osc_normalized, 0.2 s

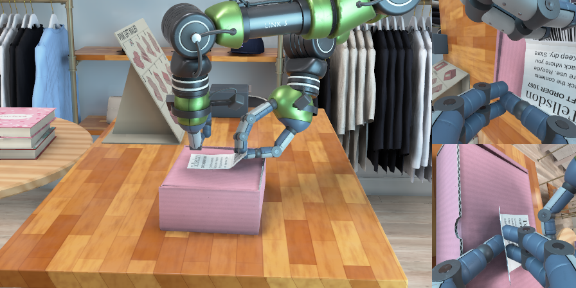R 323 340 101, 53 63 -58, 63 17 76, 0, tips 0 -6 145, 12 5 147, -12 7 147. L 411 345 121, 22 -73 -65, -19 62 -76, 0, tips 0 4 144, 12 -5 146, -12 -4 146. Base. Camera -69 1387 422, 38 -89 -27, -92 -40 0

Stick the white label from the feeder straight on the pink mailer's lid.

[0.000, 0.004, 0.000, 0.001, 0.003, -0.022, 1.00, 0.000, 0.000, 0.000, 0.000, 0.000, 0.000, 0.000, 0.000, 0.000, 0.012, -0.060, -0.022, -0.005, -0.005, 0.000, 1.00, 0.000, 0.000, 0.000, 0.000, 0.000, 0.000, 0.000, 0.000, 0.000, 0.000, 0.000, 0.000]
